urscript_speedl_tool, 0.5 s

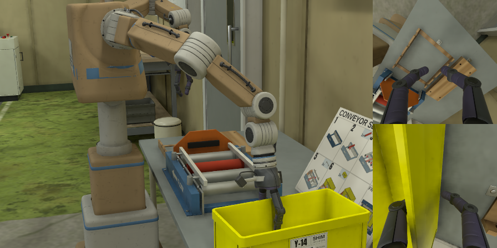R 203 561 1150, 10 96 -26, -32 28 90, 24, tips 0 -20 146, 0 20 147. L -22 377 2045, 0 100 0, 58 0 82, 24, tips 0 21 146, 0 -20 147. Base. Camera 613, -1 24 97, 100 3 0

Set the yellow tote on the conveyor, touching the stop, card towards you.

speedl(in_tool([0.000, 0.000, 0.000, 0.00, 0.00, 0.00]), a=5) # right
rq_move(236) # right
set_thumb([0.000, 0.017, 0.000]) # right
set_index([0.000, -0.017, 0.000]) # right
speedl(in_tool([0.000, 0.000, 0.000, 0.00, 0.00, 0.00]), a=5) # left
rq_move(206) # left
set_thumb([0.000, 0.000, 0.000]) # left
set_index([0.000, 0.000, 0.000]) # left
set_base([0.000, 0.000, 0.000])
